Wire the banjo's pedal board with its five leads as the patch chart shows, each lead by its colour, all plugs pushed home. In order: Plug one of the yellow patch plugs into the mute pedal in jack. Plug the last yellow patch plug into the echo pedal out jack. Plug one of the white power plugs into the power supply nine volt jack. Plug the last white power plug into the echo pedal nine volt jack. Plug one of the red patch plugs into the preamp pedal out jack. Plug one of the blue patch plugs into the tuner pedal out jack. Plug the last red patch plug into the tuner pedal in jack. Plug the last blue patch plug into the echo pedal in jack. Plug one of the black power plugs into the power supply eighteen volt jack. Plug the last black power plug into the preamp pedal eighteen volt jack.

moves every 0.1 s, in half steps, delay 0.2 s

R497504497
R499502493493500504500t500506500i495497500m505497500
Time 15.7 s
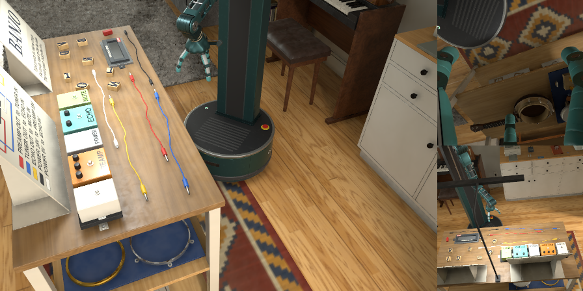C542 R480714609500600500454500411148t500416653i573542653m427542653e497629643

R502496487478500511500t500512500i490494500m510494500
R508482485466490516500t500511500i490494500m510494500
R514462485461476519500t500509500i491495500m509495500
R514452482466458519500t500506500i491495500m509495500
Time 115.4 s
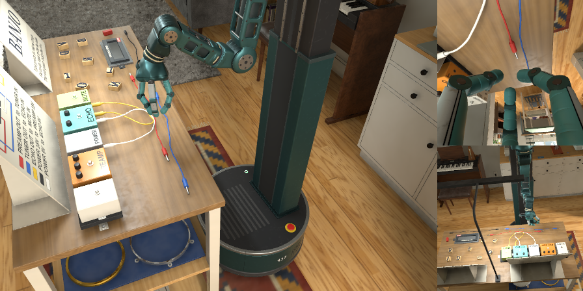C542 R455672483508591459589475461023t500480652i518510652m483510652e515649523

R497490499e518486508
hold
hold
hold
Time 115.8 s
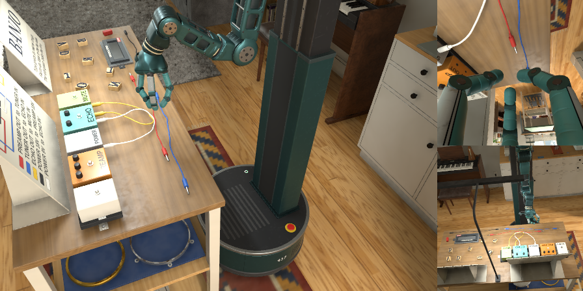C542 R455668483508591459588475461023t500480652i518510652m483510652e515644523

hold
E493500
E475500
E446500
E414500
E383500
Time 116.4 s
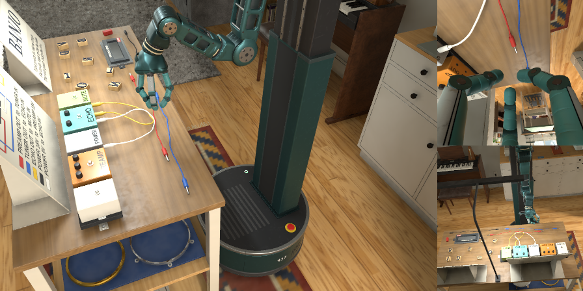C542 R455668483508591459589475461023t500480652i518510652m483510652e515645523

E359500
E343500
E337500
E340500
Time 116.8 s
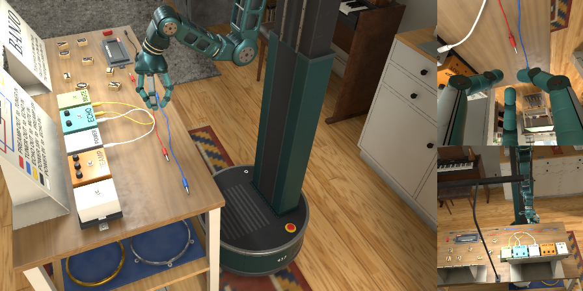C542 R455668483508591459589475461023t500480652i518510652m483510652e515645523

E354500
E376500
E406500
E441500
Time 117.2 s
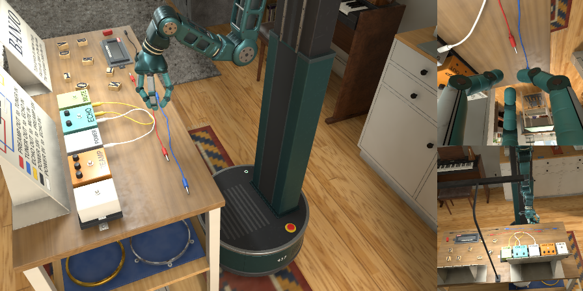C542 R455668483508591459589475461023t500480652i518510652m483510652e515645523

hold
hold
hold
hold
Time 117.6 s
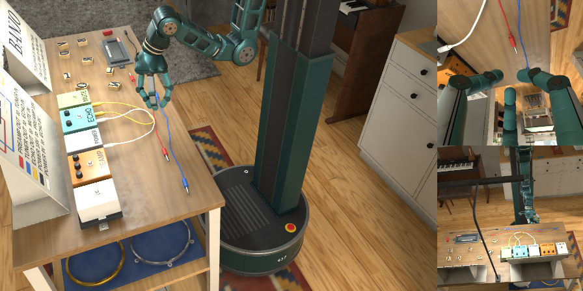C542 R455668483508591459589475461023t500480652i518510652m483510652e515645523

hold
hold
R499526498497486503500
R499552498493470504500
R501578498491462504500
